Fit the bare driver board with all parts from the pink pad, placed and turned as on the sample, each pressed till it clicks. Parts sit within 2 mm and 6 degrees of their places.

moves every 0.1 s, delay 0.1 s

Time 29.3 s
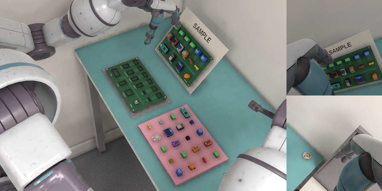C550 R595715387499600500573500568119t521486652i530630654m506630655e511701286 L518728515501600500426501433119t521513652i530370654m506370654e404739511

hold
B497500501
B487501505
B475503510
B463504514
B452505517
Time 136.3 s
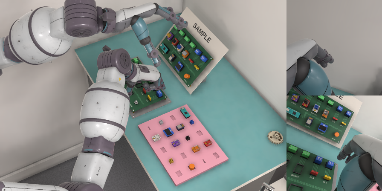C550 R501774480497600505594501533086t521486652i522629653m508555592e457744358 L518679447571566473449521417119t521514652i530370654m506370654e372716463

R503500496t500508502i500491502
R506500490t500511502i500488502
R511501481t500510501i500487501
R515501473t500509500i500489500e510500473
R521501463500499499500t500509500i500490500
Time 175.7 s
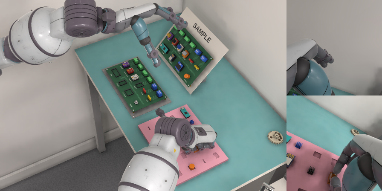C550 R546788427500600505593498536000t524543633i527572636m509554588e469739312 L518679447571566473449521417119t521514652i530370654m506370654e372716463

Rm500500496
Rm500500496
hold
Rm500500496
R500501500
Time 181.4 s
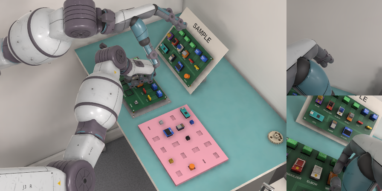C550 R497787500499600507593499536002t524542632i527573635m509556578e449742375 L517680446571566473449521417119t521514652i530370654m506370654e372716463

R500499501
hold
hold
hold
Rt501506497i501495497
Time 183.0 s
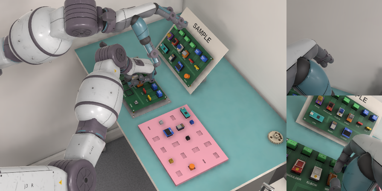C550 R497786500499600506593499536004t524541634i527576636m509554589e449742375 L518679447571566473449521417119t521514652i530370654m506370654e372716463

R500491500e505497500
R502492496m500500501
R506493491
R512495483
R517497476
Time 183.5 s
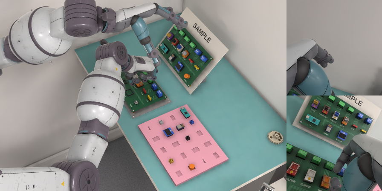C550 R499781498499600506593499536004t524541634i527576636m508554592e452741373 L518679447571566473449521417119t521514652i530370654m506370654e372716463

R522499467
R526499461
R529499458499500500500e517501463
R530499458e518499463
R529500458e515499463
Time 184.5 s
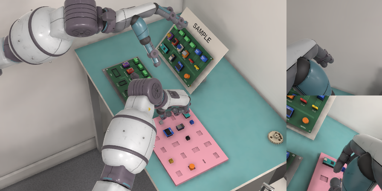C550 R528780456500600505593498536004t524541634i527576636m508554592e465743337 L518679447571566473449521417119t521514652i530370654m506370654e372716463

R512512482
R507513490
R503510495
hold
hold
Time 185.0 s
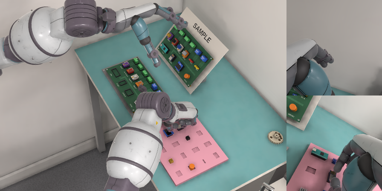C550 R533786449500600505593499536004t524541634i527576636m508554592e466743330 L518679447571566473449521417119t521514652i530370654m506370654e372716463

hold
R500503500
R500506500
R500506500
R500505501
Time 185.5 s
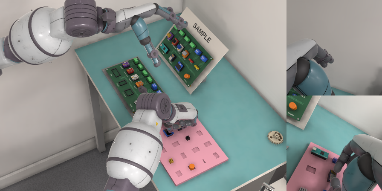C550 R533787449500600505593499536004t524541634i527576636m508554592e466743330 L518679447571566473449521417119t521514652i530370654m506370654e372716463

R500503501
hold
Rt501502500i500498500
Rt500505500i500495500
Ri500495500
Rt500499500i500495500
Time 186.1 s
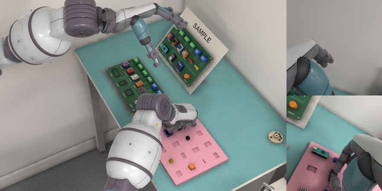C550 R533788449500600505593498536001t524543634i527574636m508554592e465743330 L518679447571566473449521417119t521514652i530370654m506370654e372716463

Rt501501498i501498498
R500502500499500500500t501504497i501496497m500500498
Rt501508496i501495496m500500496
Ri501494497
Rm500500496
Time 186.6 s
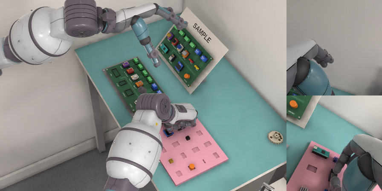C550 R533788449500600504593499536000t524543633i527573635m508554589e465743330 L518679447571566473449521417119t521514652i530370654m506370654e372716463

Rm500500496
Rm500500496
Rm500500496
hold
Rm501500496
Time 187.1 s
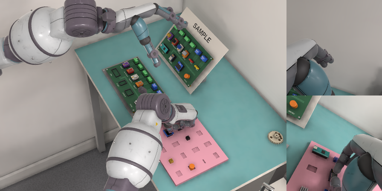C550 R533788449500600504593499536000t524543633i527573635m508554583e465743330 L518679447571566473449521417119t521514652i530370654m506370654e372716463

R500499500
R500498500
R500496500m500501498
R500495500
R500494500
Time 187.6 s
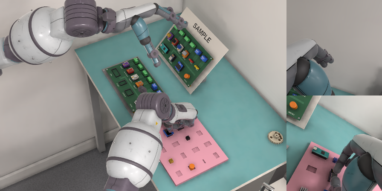C550 R532787449500600504593499536001t524543633i527573635m509555579e465743330 L518679447571566473449521417119t521514652i530370654m506370654e372716463

R500493500
R497490503
R493489508
R485491515e500499510
R478493521
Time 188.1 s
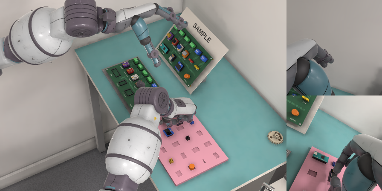C550 R530782451500600505593499536001t524543633i527573635m509555579e466743332 L518679447571566473449521417119t521514652i530370654m506370654e372716463

R471495529
R466496535
R463497537
R462497537
R462498537e486502532
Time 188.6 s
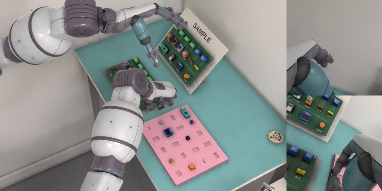C550 R513780468500600504593499536001t524543633i527573635m509555579e461745345 L518679447571566473449521417119t521514652i530370654m506370654e372716463

R463499537e486500532
R463499537e484500533
R463500537e482500533
R463502537e482499533
R465502535
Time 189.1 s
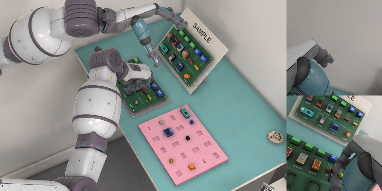C550 R493779489499600504593499536001t524543633i527573635m509555579e452745363 L518679447571566473449521417119t521514652i530370654m506370654e372716463

R470503530
R477502523
R484505515
R491506509
R496504504
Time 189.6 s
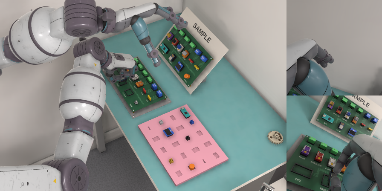C550 R479782502499600504593499536001t524543633i527573635m509555579e444744376 L518679447571566473449521417119t521514652i530370654m506370654e372716463

hold
hold
hold
R500503499
R501506499501500502500
R501507499
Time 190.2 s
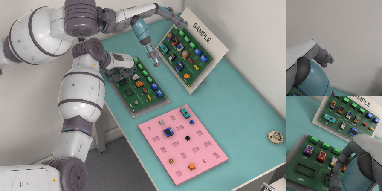C550 R479783502499600504593499536001t524543633i527573635m509555579e443745377 L518679447571566473449521417119t521514652i530370654m506370654e372716463

R500505499
R499504500
R500504500
R500504500
R500504500
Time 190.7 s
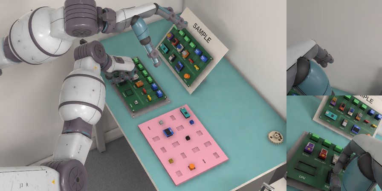C550 R479785502498600505593501536001t524543633i527573635m509555579e442745376 L518679447571566473449521417119t521514652i530370654m506370654e372716463

hold
R500502500
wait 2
R500505500
R500508500
R500511500500500500500
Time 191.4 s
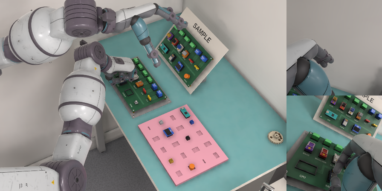C550 R479786502498600505593500536001t524543633i527572635m509555579e442745376 L518679447571566473449521417119t521514652i530370654m506370654e372716463

R501515500
R501515500
hold
hold
R501512501
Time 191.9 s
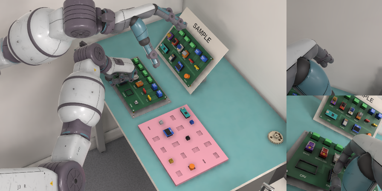C550 R479787502498600506593499536001t524542632i527573634m509555579e442746376 L517679446571566473449521417119t521514652i530370654m506370654e372716463

R501506501
R501499500e504498500
R501498501
hold
hold
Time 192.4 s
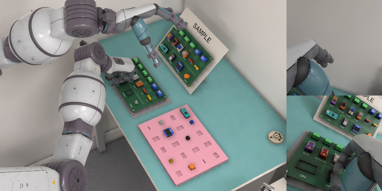C550 R479787502498600505593500536001t524542633i527572635m509555579e443746376 L518680447571566473449521417119t521514652i530370654m506370654e372716463

hold
R500500500t501506498i501495498
R500500500t500502499i500498499
Rt500499500i500501500
hold
Rt500499500i500502500
